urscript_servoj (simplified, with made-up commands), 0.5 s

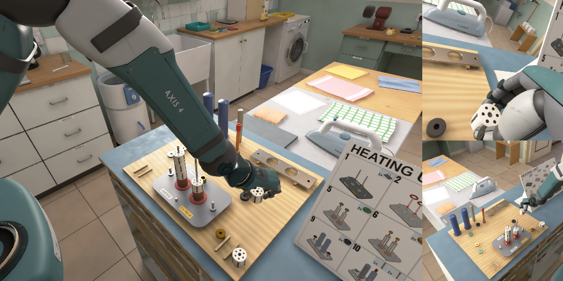R joints 21 34 119 -12 22, 578 -172 100, 16 19 -97, 78 -63 1, 26, tips 15 26 124, 24 66 125, 7 67 125. Torso joints 709. Base. Camera 204 -392 592, 55 58 -60, 72 -69 -2
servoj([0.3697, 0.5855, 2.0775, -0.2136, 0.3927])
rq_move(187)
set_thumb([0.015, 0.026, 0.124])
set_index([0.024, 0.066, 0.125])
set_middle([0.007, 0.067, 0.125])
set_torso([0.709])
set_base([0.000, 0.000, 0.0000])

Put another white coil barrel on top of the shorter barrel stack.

servoj([0.2477, 0.2319, 2.2774, -0.0467, 0.3917])
rq_move(226)
set_thumb([0.016, 0.038, 0.121])
set_index([0.023, 0.058, 0.124])
set_middle([0.007, 0.060, 0.123])
